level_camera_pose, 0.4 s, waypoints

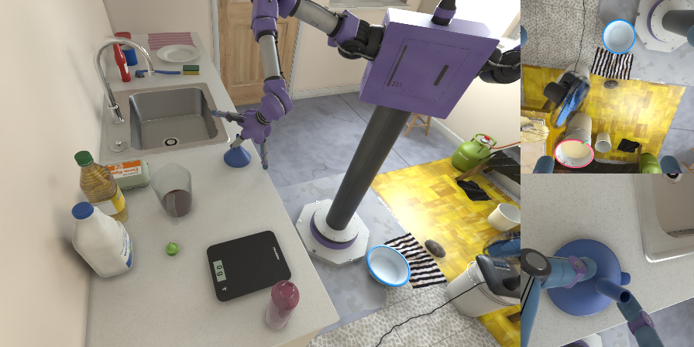R -38 679 803, -46 85 27, 51 0 86, 38, tips 0 -29 179, 145 0 159, 0 29 178, -144 0 159. L 897 374 603, 0 100 0, -96 0 29, 195, tips 0 110 179, 110 0 179, 0 -110 179, -110 0 179. Camera 1677, 5 73 68, 100 -7 0
R490670451454585527551500586038t500500500i500500500m500500500r500500500 L724594401500600500404500529195t500500500i500500500m500500500r500500500

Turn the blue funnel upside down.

R490670451454585526551501586026t500509500i502500498m500493501r498500498
